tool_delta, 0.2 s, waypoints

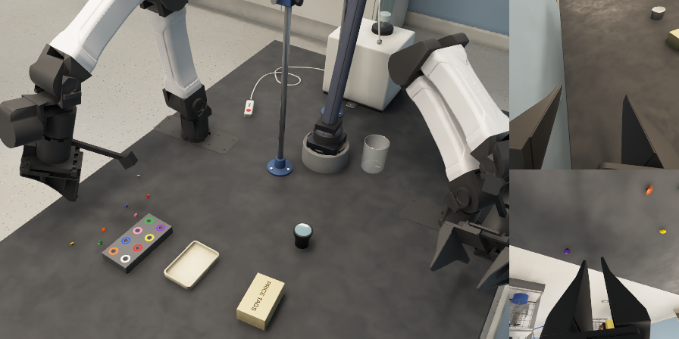R -344 688 714, -31 95 -6, 17 -1 -99, 18. L 308 621 475, -60 41 -69, -60 33 73, 75. Camera 732, 0 66 75, 100 -1 0

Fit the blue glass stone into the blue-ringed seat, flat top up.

R512500498500504512500
